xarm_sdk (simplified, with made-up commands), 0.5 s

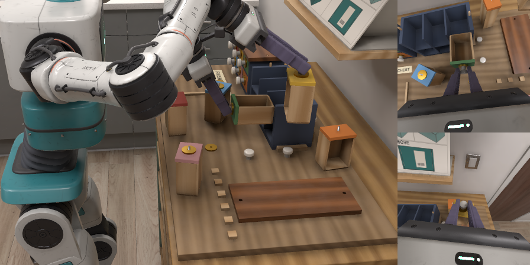R 562 -248 315, 81 -11 -57, -14 -99 -1, 24. L 439 -71 128, 49 5 -87, 2 -100 -5, 23. Base. Camera 209 -1181 724, 13 85 -51, 99 -14 2
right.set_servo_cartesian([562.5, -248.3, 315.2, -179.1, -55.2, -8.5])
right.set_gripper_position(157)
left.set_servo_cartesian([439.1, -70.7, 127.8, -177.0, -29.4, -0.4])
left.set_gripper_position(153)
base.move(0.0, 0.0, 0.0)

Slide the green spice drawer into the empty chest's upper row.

right.set_servo_cartesian([562.3, -248.3, 315.5, -179.1, -55.2, -8.5])
right.set_gripper_position(0)
left.set_servo_cartesian([450.3, -69.8, 127.8, -177.2, -29.3, -0.4])
left.set_gripper_position(0)
base.move(0.0, -0.1, 0.0)
